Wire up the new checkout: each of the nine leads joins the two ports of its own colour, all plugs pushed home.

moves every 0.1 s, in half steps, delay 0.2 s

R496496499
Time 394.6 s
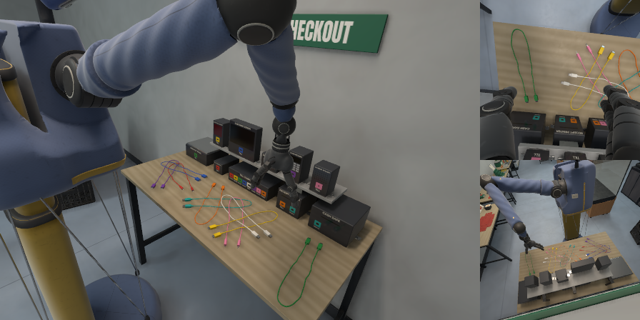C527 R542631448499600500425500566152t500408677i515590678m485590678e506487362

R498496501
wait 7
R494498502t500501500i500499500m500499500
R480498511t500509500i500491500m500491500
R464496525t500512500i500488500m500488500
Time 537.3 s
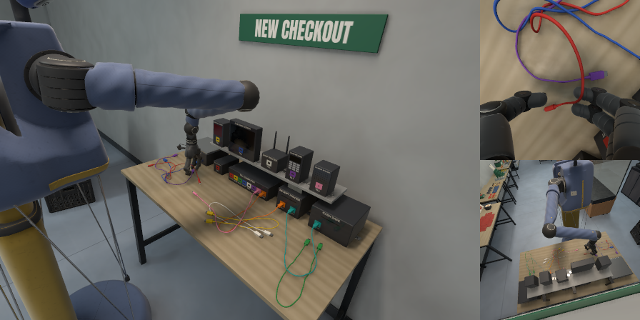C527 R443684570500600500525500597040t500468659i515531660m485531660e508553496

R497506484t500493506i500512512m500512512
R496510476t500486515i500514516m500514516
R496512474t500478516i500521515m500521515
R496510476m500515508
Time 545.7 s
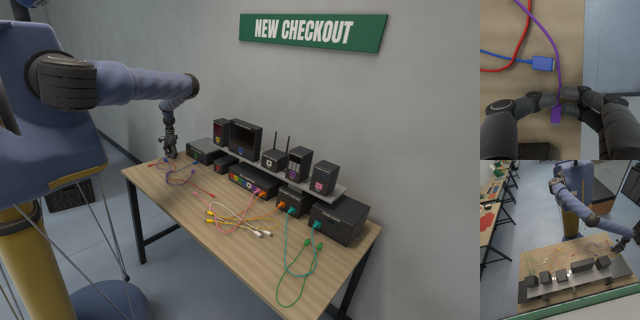C527 R396697638500600500435500576005t500484658i515509660m485513660e442559554

Rt500505498
R497498499
hold
R497492499
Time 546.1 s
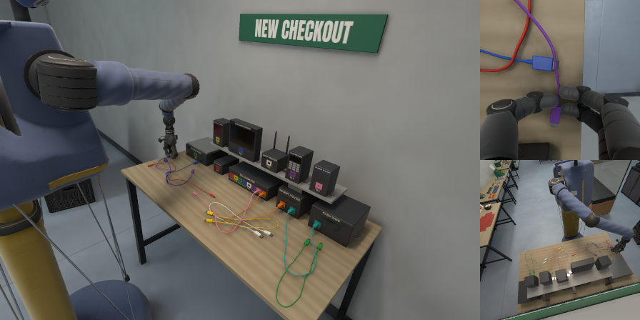C527 R396697638500600500435500576001t500486658i515508659m485513660e442559554

R499486498
R499480498m500495498
R497476499t500504498
R497474499
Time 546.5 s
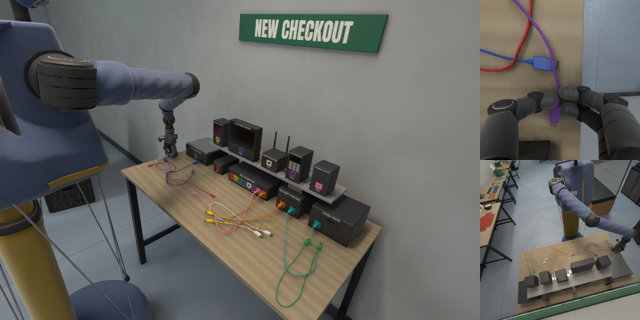C527 R396695638500600500435500576001t500487658i515508659m485512660e443558554

R497474499
R499482498
R499492498
hold
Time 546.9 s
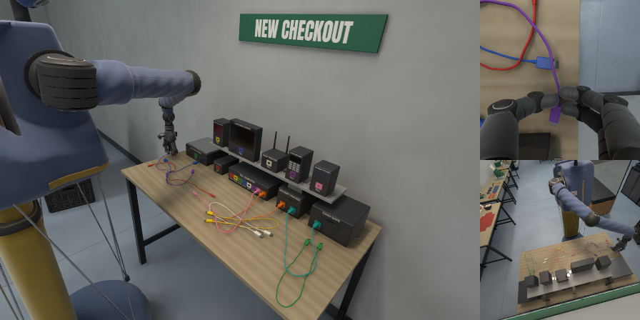C527 R396691638500600500435500576001t500487658i515508659m485512660e444555554

hold
R506498481500502500500e510496499
R513500462
R520500445500502500500
R521500442500502500500
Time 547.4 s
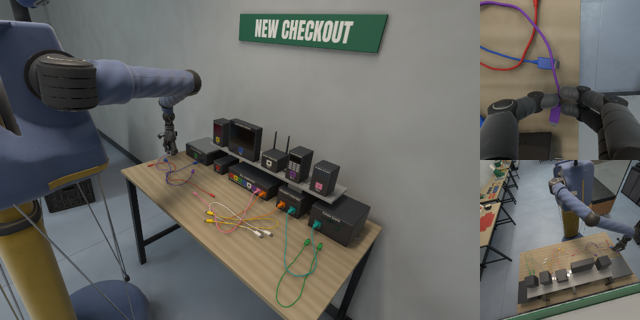C527 R397691636500600500436500577001t500487658i515508659m485512660e448553552

R516510461
R504520486
R497522499
R496516499
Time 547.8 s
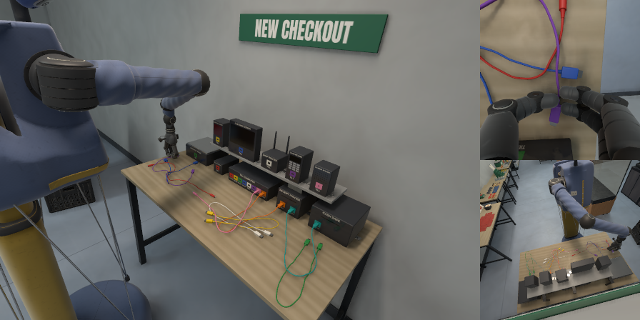C527 R401693626500600500437500577001t500487658i515508659m485512660e455555548

R497510499
R497506499
hold
hold
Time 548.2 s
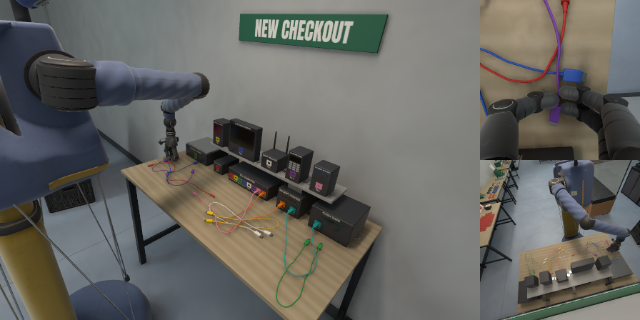C527 R400697626500600500437500577001t500487658i515508659m485512660e454557548

hold
hold
R500496500t500499499i500504500m500501499
Rt500489501i500515501m500511500
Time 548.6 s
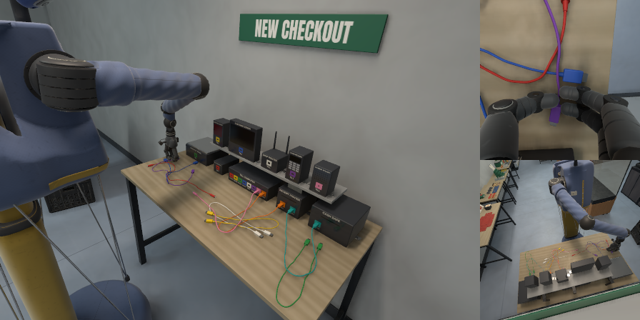C527 R400697626500600500437500577001t500487658i515508659m485512660e454557548

R497494499t500482501i500521501m500517500
R497490499t500483502i500518501m500516501
R497484499
R497478499
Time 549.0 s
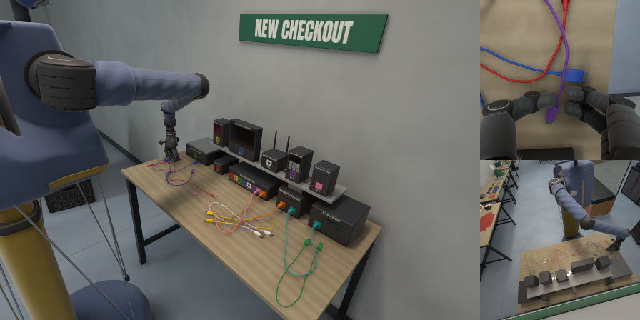C527 R400696626500600500437500577026t500474659i515523660m485523660e454556548

R500474500t500499500i500502500m500502500
R511478507500504500500t500500499e497486505
R521484512500506500500
R527488516500508500500
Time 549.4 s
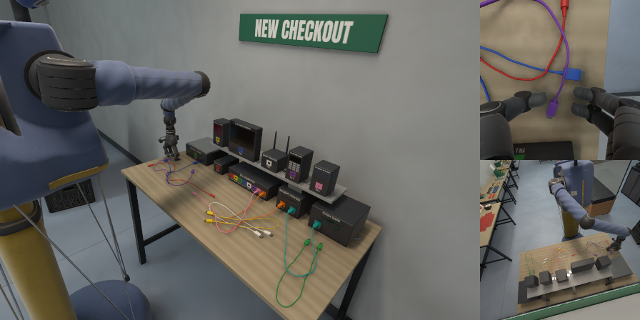C527 R401692627500600500437500578040t500467660i515530660m485530660e455553548

R527488516500508500500
R524488515500508500500
R523488513500508500500
R516490509500508500500
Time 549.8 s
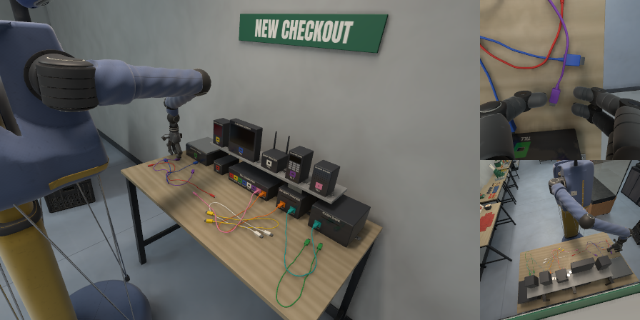C527 R407690630500600500441500581040t500468659i515530660m485530660e456552548

R506494504500506500500
hold
hold
hold
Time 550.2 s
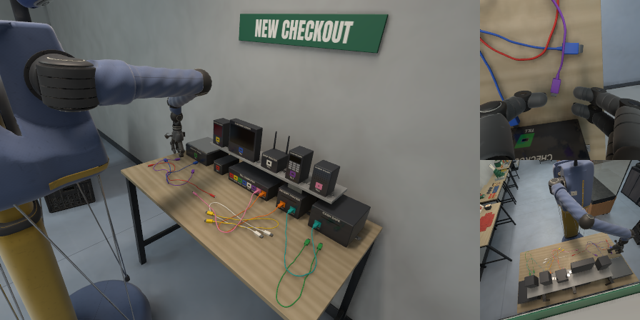C527 R410688632499600500446500584040t500468659i515530660m485530660e457552547

R484506489499508498500t500506500i500492500m500491500
R469514477499516498500i500490500m500490500
R463518472502518499500i500495500m500495500
R468518475502518499500t500503500i500495500m500495500
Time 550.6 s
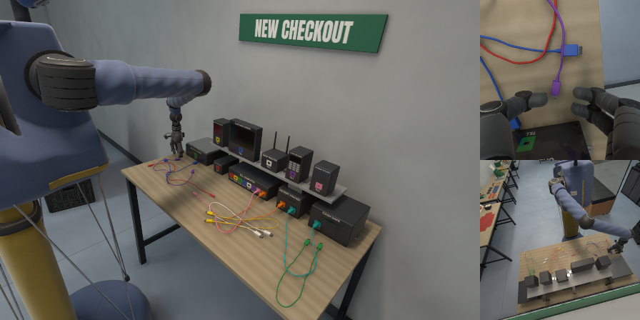C527 R407690630500600500451501587030t500472659i515525660m485525660e456555547

R477520482
R489520493t500503500e487514506
R497518497t500504500
R497514499t500499500
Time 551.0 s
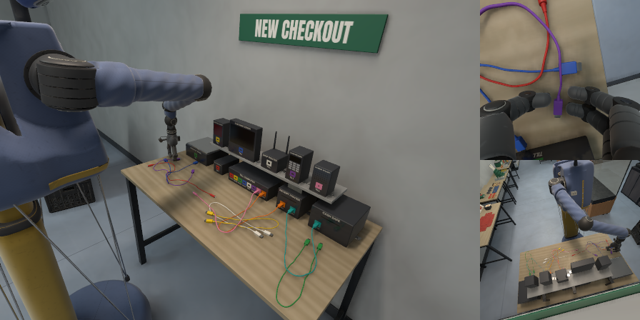C527 R402695626501600500458500591023t500475659i515521660m485520660e456559547

R497510499t500502499i500497499m500498499
R497506499t500502500i500499500m500501500
Rt500503499i500499499m500499499
Rt500502500i500501500m500501500
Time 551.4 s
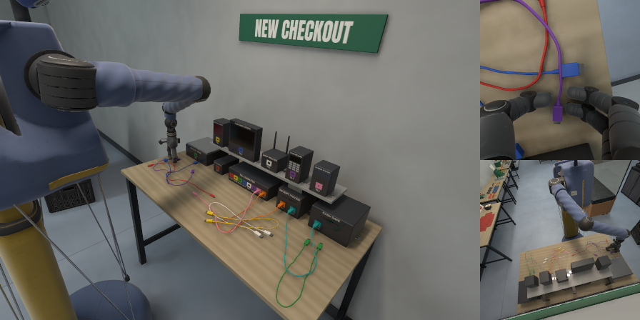C527 R402697626500600500458500591019t500477658i515519660m485519660e456560547

hold
Ri500501501
R498498501500502500500t500504501i500497501m500496501
R497498499i500496501
Rt500504500i500495500m500495500
Rt500504500i500495500m500495500
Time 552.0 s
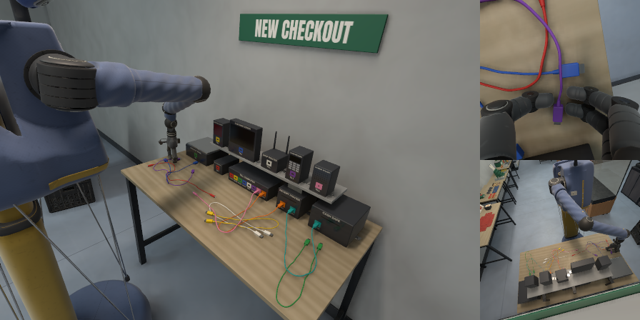C527 R402697626500600500458500591015t500481659i515518660m485518660e456560547

R501500502i500495500m500495500
Rt500503500i500495500m500495500
Rt500499500i500495500m500500499
R499500498i500495500m500501500
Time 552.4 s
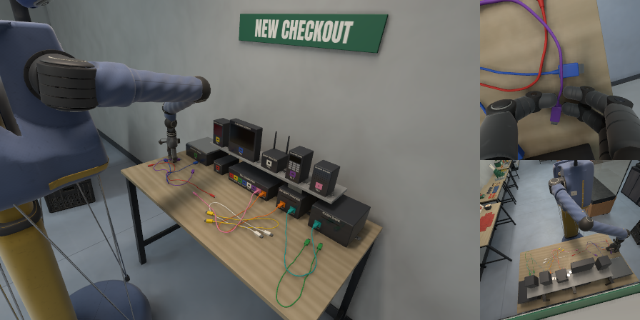C527 R402697627500600500459500591006t500484659i515513660m485513660e456560547

Ri500495500
Ri500495500
Ri500495500
Rt500502500i500500499m500499500
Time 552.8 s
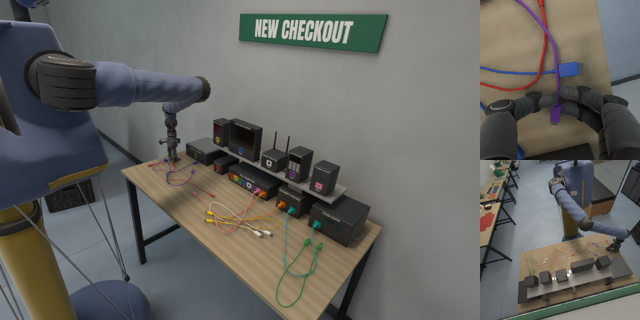C527 R402697627500600500459500591005t500483659i515508660m485513660e456560547

Rt500504499i500499499m500497499
Rt500506498i500498498m500496498
R500498500t500506497m500495498
R500494500i500496498
